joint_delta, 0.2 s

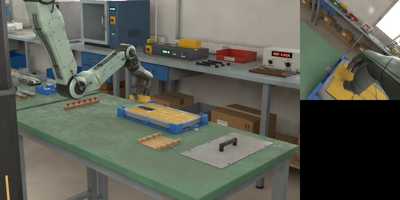R joints -17 14 100 0 -77 1, 632 188 102, -1 0 -100, 96 28 -1, 33, tips 20 29 148, 30 81 150, 8 82 150, -14 52 68. Torso joints 751. Base. Camera -479 -1552 624, 54 80 -26, 83 -56 0

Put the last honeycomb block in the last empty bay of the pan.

R510518442475542534486t501515497i499492499m499492498r500500500
